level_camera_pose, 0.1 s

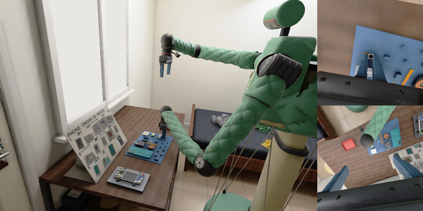R 57 216 1157, 0 100 0, -41 0 -91, 110. L 85 699 1162, 0 100 0, -31 0 -95, 12. Camera 720, 2 36 93, 100 -6 0
R514554539500600500459500409110 L521675540500600500469500405012

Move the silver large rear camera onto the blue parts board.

L522675540500600500469500405000
